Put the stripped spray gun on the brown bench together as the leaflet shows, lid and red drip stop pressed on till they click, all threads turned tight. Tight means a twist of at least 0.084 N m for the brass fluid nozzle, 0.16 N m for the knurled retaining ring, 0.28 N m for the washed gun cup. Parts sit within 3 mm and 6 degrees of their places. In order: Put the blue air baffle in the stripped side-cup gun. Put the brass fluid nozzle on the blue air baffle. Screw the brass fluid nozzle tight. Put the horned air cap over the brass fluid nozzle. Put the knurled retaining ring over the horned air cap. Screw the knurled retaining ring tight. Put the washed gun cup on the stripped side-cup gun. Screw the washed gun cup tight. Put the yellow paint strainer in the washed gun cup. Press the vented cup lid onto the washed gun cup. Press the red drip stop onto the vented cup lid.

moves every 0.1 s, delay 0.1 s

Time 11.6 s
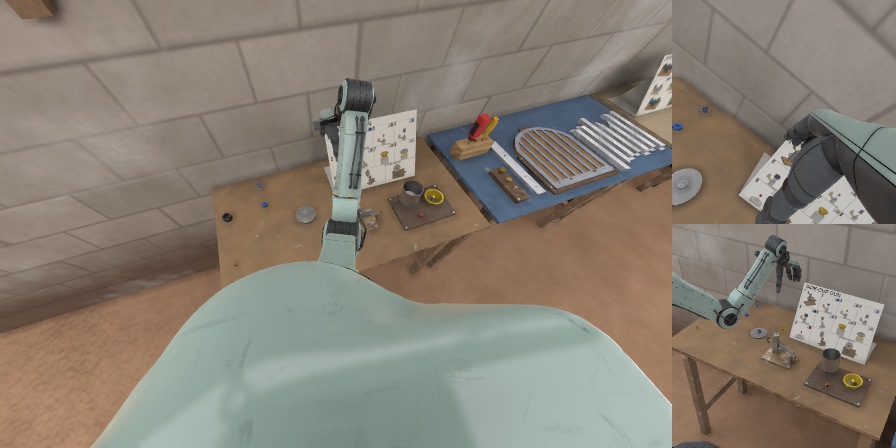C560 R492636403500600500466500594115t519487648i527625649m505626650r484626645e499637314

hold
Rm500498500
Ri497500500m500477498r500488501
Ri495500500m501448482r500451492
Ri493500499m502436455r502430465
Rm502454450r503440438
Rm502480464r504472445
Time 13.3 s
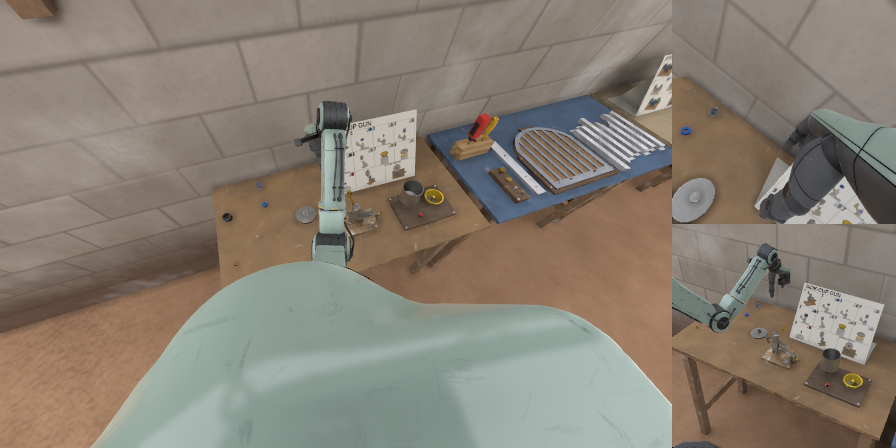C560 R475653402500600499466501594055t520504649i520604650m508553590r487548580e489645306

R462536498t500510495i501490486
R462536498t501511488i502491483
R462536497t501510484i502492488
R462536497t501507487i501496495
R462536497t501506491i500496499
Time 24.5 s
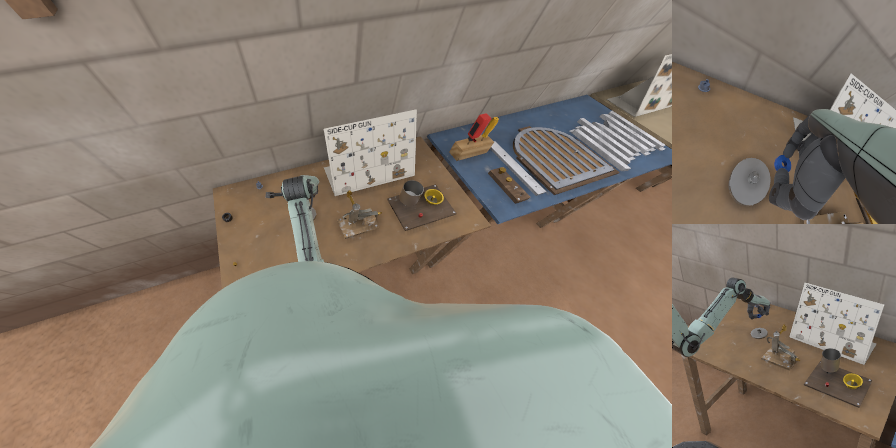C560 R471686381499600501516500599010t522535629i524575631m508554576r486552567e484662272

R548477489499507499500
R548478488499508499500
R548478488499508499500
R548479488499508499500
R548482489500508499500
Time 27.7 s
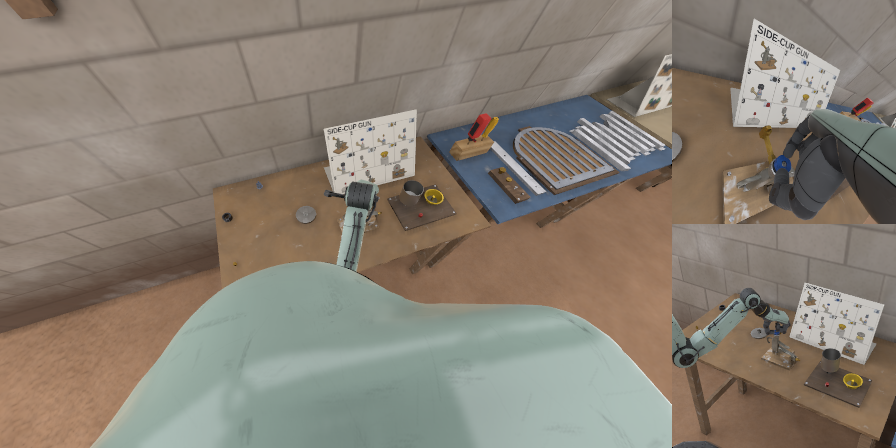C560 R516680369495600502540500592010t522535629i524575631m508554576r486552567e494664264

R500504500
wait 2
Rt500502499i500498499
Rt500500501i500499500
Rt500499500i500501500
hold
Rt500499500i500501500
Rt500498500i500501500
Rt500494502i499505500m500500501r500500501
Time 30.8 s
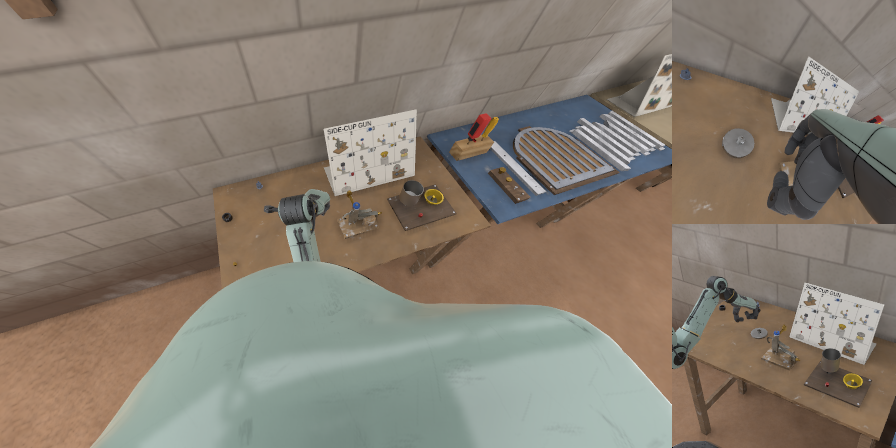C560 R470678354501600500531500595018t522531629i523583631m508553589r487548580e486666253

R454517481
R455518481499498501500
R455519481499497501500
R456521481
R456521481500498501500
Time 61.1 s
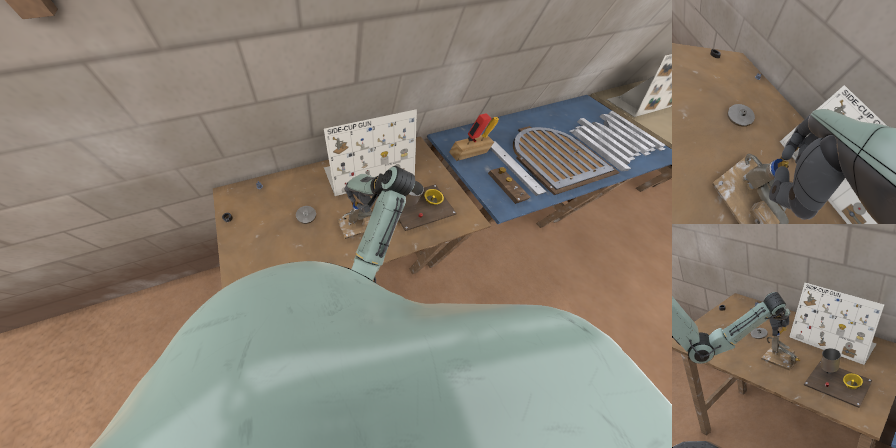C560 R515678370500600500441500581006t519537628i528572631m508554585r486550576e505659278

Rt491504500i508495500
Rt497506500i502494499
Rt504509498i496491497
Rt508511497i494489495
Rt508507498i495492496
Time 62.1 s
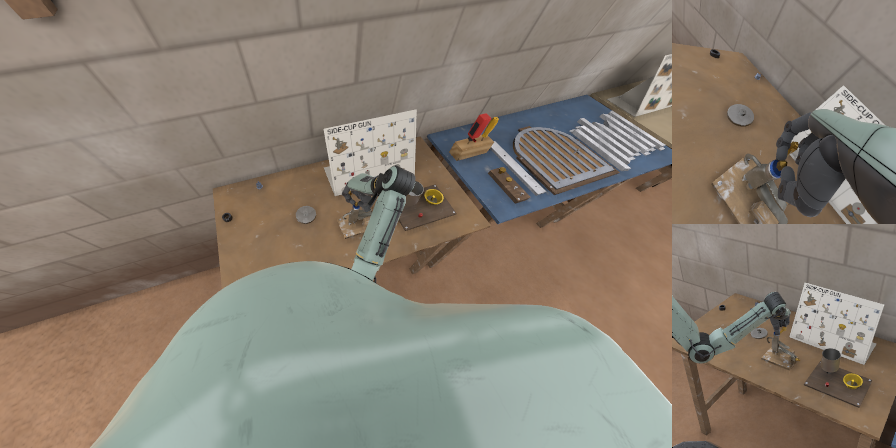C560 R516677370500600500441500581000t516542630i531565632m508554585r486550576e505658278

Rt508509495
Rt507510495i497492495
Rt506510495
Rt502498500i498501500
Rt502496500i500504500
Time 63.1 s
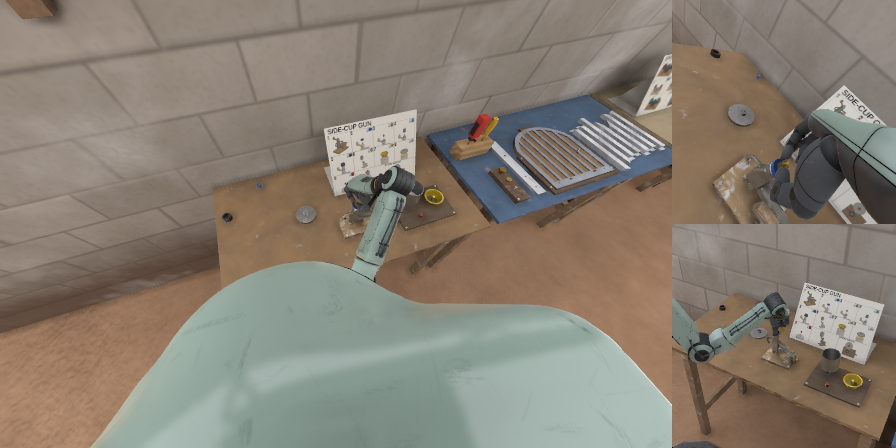C560 R515678370500600500441500581006t519538629i528572632m508554585r486550576e505659278

Rt494505500i504494499
Rt502508499i499492498
Rt507510497i495490496
Rt508510497i494490496
Rt508507498i495493497
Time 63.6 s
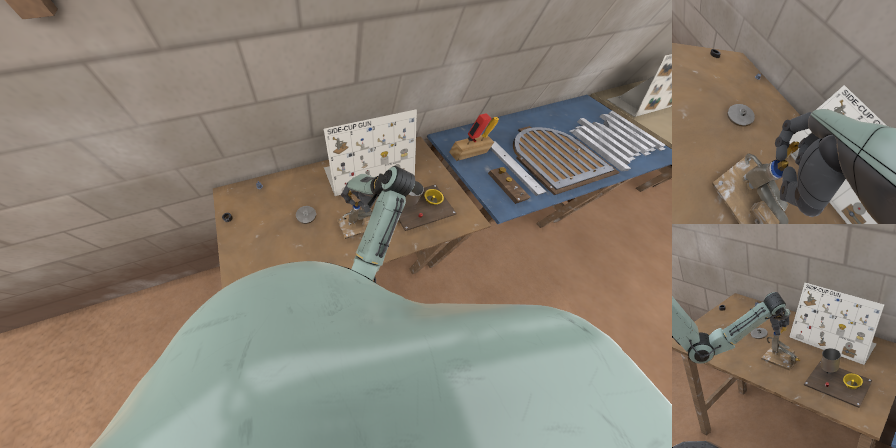C560 R515678370500600500441500581000t513544629i534563630m508554585r486550576e505659278

Rt508507497i495493496
Rt509507496
Rt509508495i496493495
Rt509508495
Ri496493495
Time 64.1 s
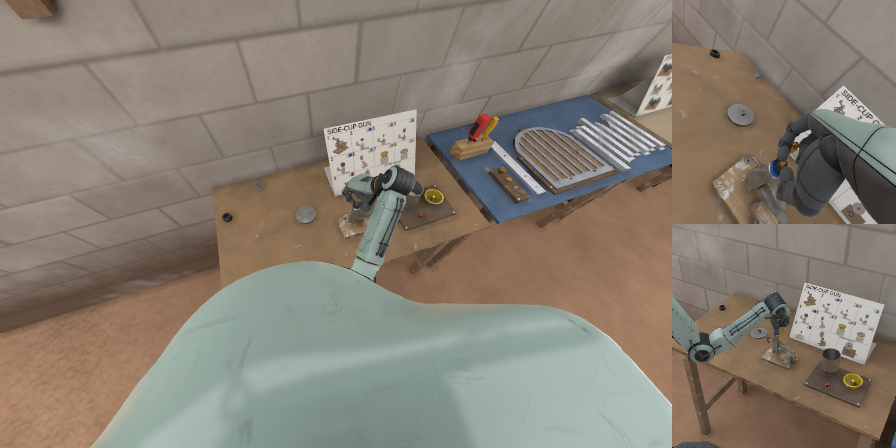C560 R515677370500600500441500581000t518542630i530566631m508554585r486550576e505659278

Rt508510495
hold
hold
Rt501497499i498503499
Rt501496499i498506499
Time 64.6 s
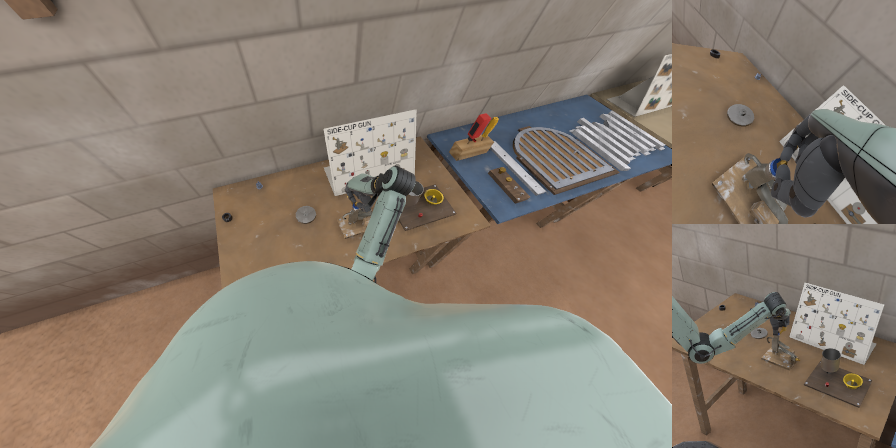C560 R515678370500600500441500581000t523541629i526567631m508554585r486550576e505659278

Rt500496500i500505500
Rt495498500i504502500
Rt490500500i509498500
Rt488503500i510496500
Rt492505500i507495500
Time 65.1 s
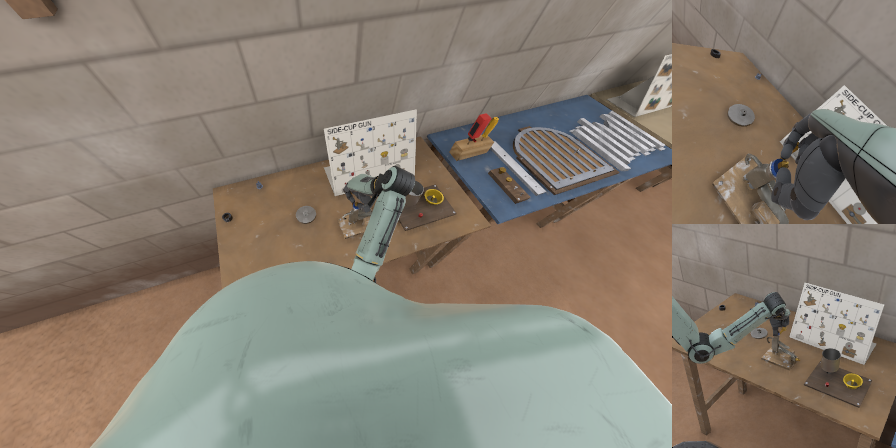C560 R515678370500600500441500581006t516538628i531571631m508554585r486550576e505659278

R500500500t499507500i501493499
Rt505510498i495490497
Rt508511497i493489495
Rt508507498i495493497
Rt509507497i496493496
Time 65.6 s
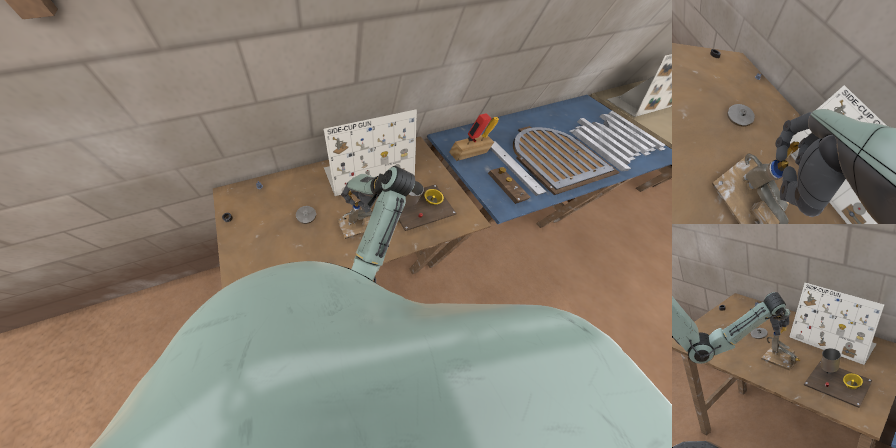C560 R515678370500600500441500581000t513544629i533564631m508554585r486550576e505659278

hold
Rt508508496i496492495
Rt508508495i495492494
Rt508509495
Rt508509494i497492494
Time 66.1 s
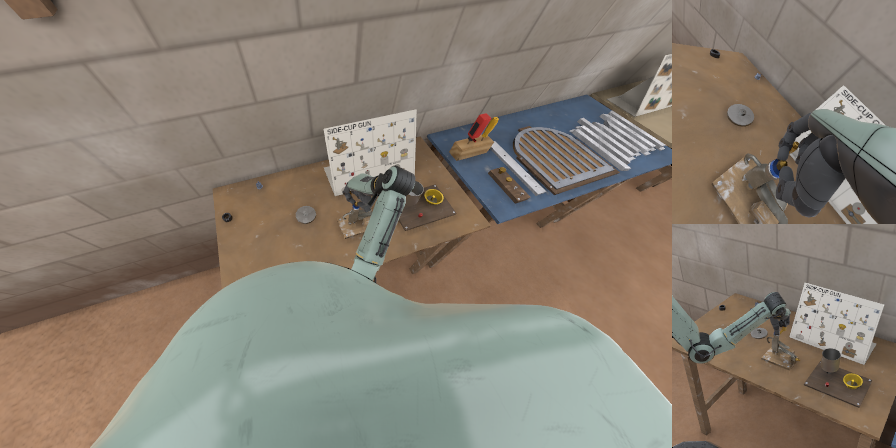C560 R515678370500600500441500581000t518541629i528567632m508554585r486550576e505659278

Rt507510495
Rt506510495i500491495
Rt502498500i500502500
Rt501497500i500505500
Rt500496500
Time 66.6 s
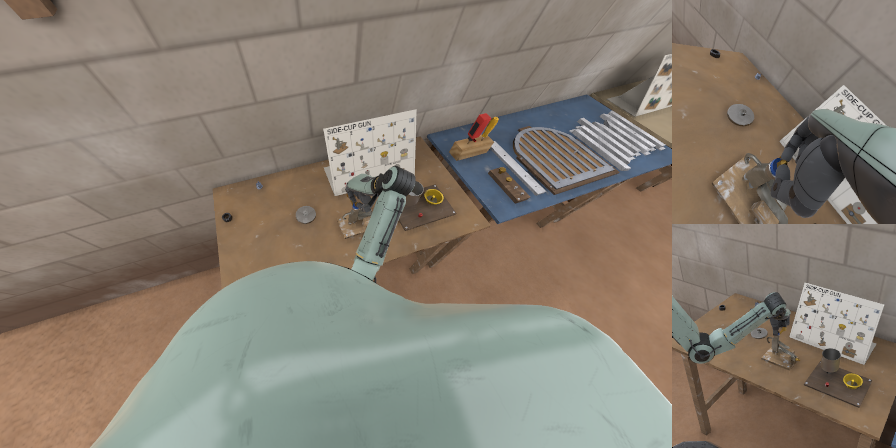C560 R515678370500600500441500581002t523540629i524568631m508554585r486550576e505659278

Rt497498500i503503500
Rt492500500i507500500
Rt488502500i510497500
Rt489504500i508496500
Rt495506500i503494499
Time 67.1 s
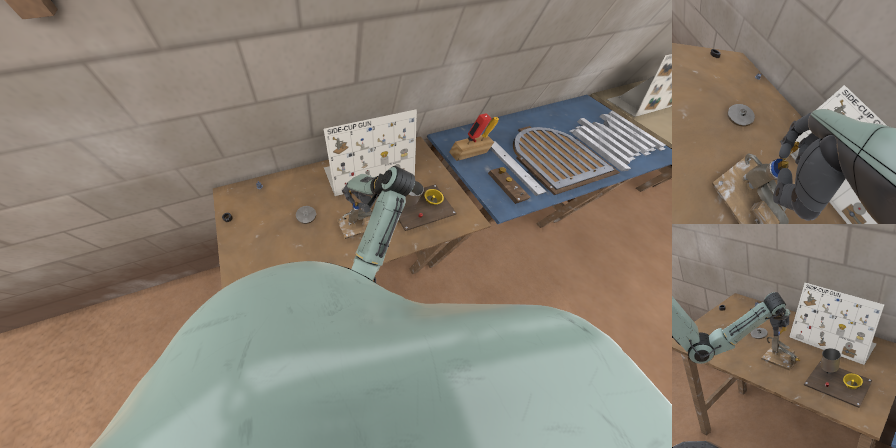C560 R515678370500600500441500581005t514538629i533570631m508554585r486550576e505659278

Rt503509498i497491497
Rt508511497i494489495
Rt509507498
hold
Rt508506497i495493496
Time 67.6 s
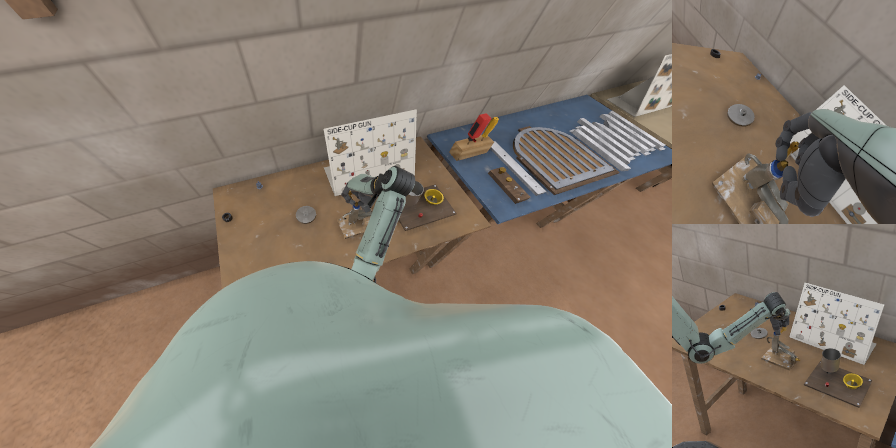C560 R515678370500600500441500581000t513544629i533564631m508554585r486550576e505659278

Rt509507496i495493495
Ri495493495
Rt509508495
Rt508509495i496492495
Rt508509495
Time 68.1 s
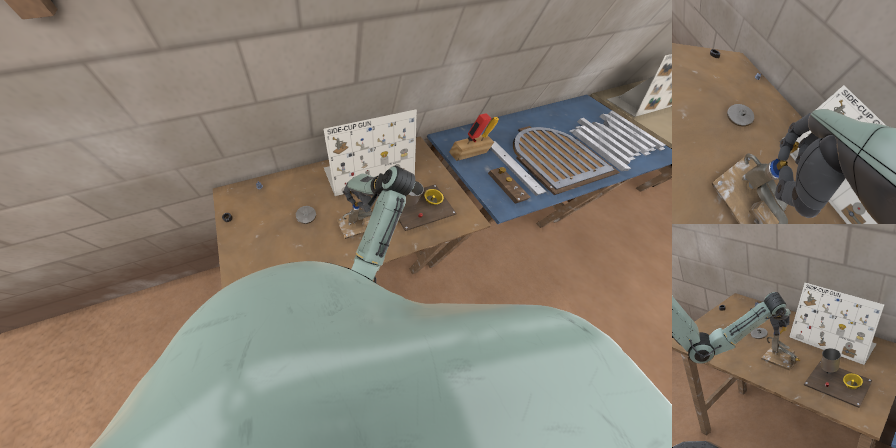C560 R515678370500600500441500581000t519542629i529567631m508554585r486550576e505659278

hold
Rt502499500i499501500
Rt502497500i500504500
Rt501496500i499506500
Rt499497500i501504500
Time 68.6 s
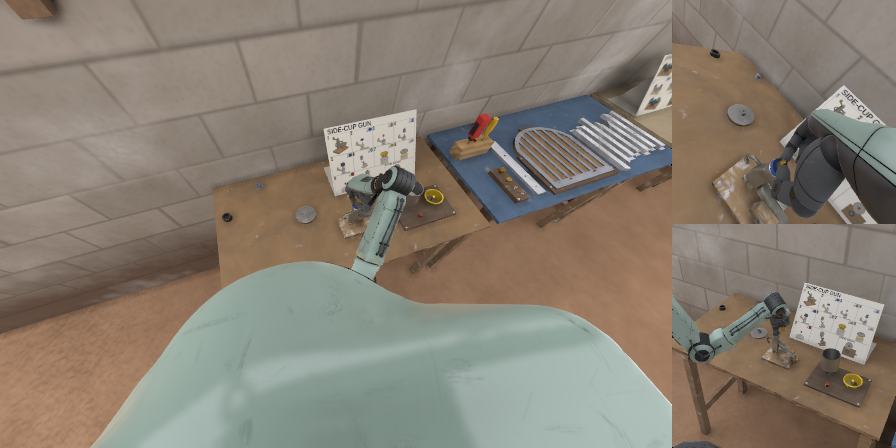C560 R515678370500600500441500581004t523539629i524570631m508554585r486550576e505659278

Rt494499500i506501500
Rt490501500i510497499
Rt489504500i510495499
Rt493505500i505495499
Rt500508499i500493499
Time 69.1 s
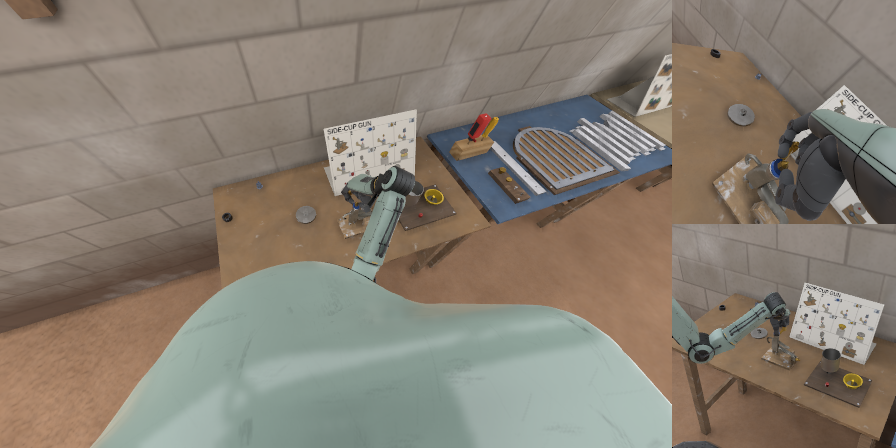C560 R515678370500600500441500581003t512539629i535569631m508554585r486550576e505659278

Rt506510498i495490497
Rt508511497i494489496
Rt508507498i495493496
hold
Rt509507496
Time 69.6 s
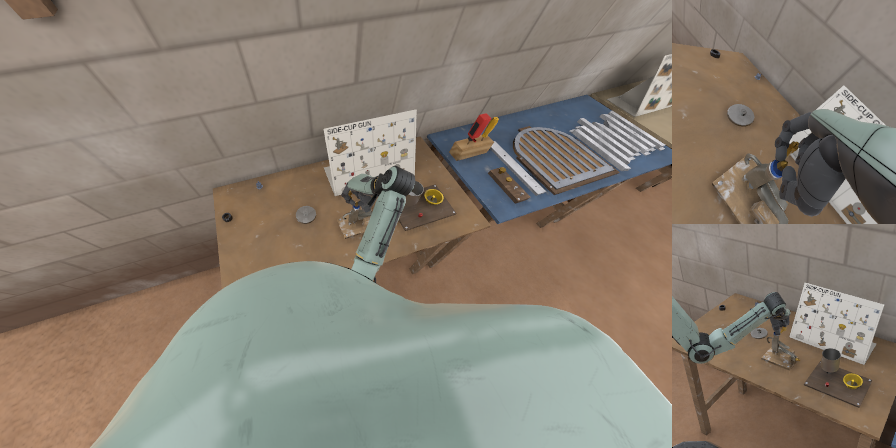C560 R515678370500600500441500581000t513544629i533564631m508554585r486550576e505659278

Rt509507496i495493495
Rt509508495
Rt509508495i495493495
Rt508509495
hold
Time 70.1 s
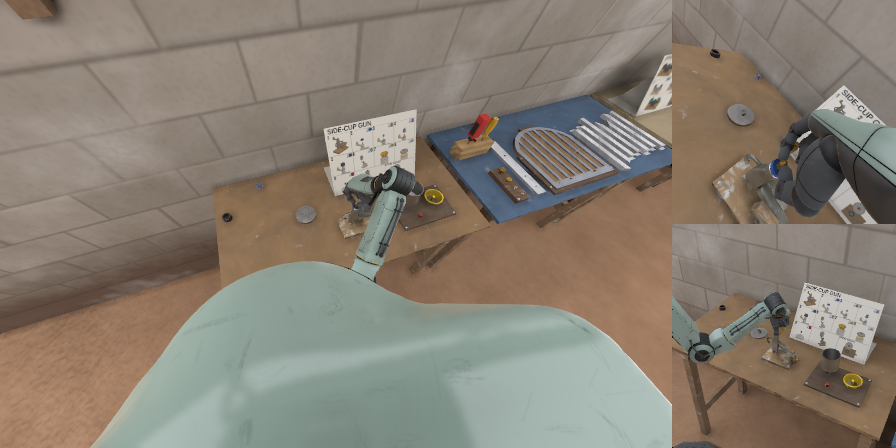C560 R515678370500600500441500581000t520541629i527567632m508554585r486550576e505659279

Rt506510496
Rt502498500i499502499
Rt501496499i498505499
Rt500496500i499505500
Rt496498500i503503500
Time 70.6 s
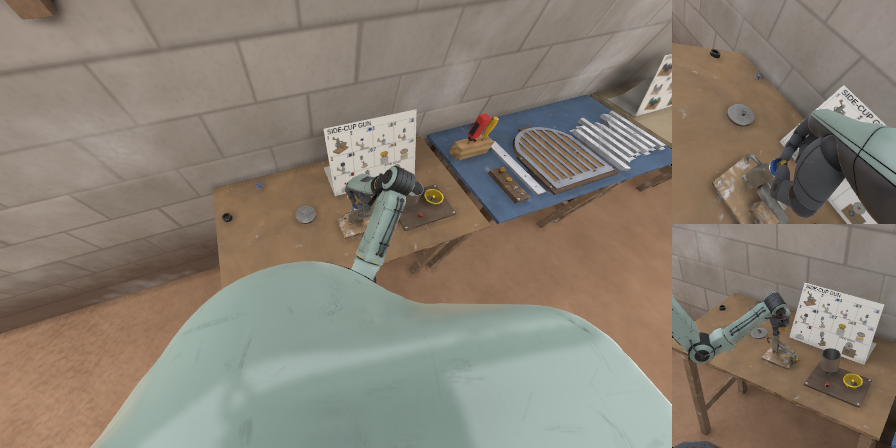C560 R515678370500600500441500581005t523538628i524570631m508554585r486550576e505659278

Rt491500500i508499500
Rt488503500i510496500
R500500500t491504500i508495500
Rt497506500i502494499
Rt504509498i496491497
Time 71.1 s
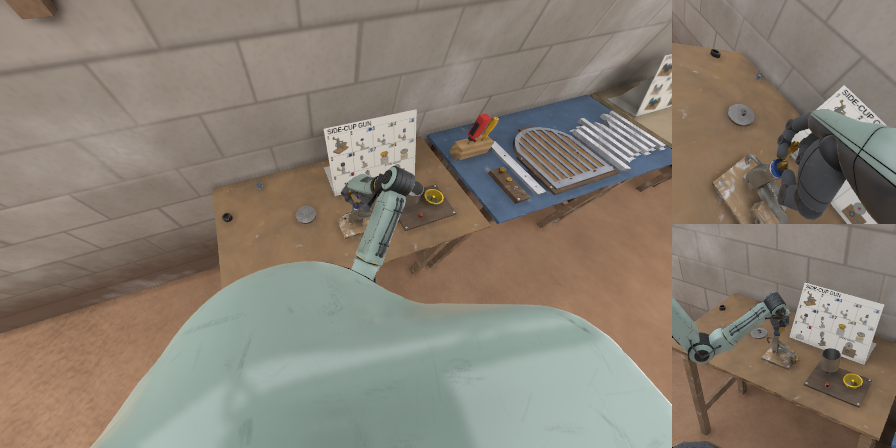C560 R515678370500600500441500581001t511540628i535568631m508554585r486550576e505659278

Rt508511497i494489495
Rt508507498i495492496
Rt509507498
Rt509507497
Ri496493495
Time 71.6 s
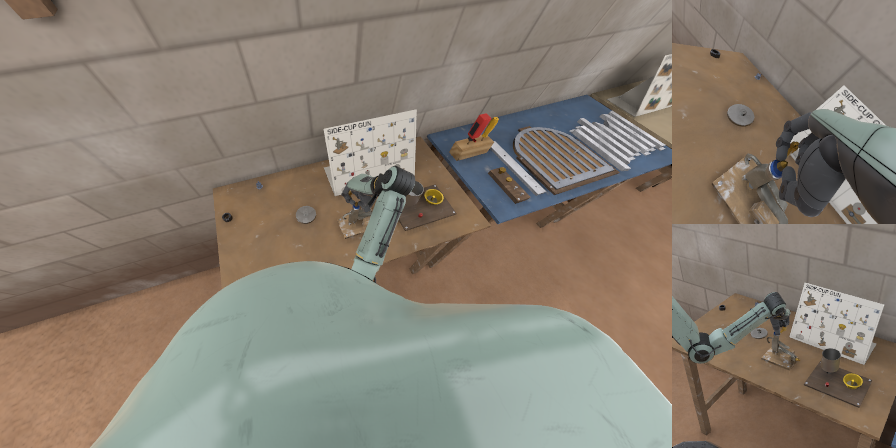C560 R515678370500600500441500581000t514543629i532565631m508554585r486550576e505659278

Rt509508495i496493494
Rt509508495i495493494
Rt509509495
Ri497492495
Rt506510495
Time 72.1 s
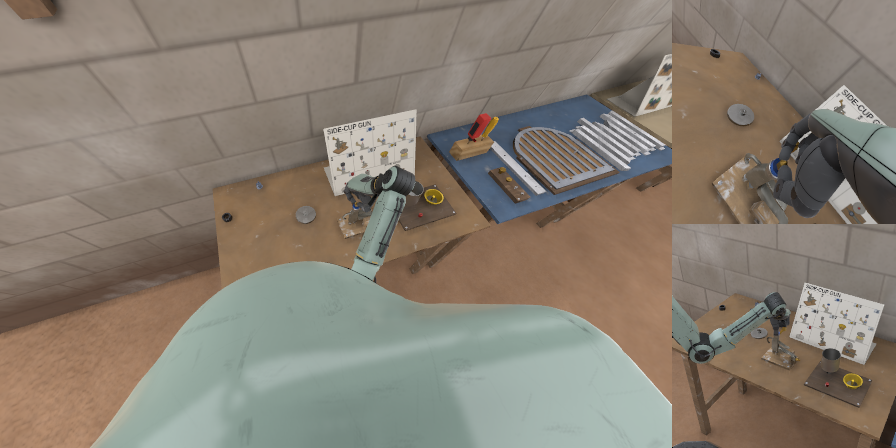C560 R515678370500600500441500581000t521541629i526567631m508554585r486550576e505659278

Rt502498500i499501500
Rt501497500i499504500
Rt501496500i499505500
Rt498498500i502504500
Rt493499500i506501500
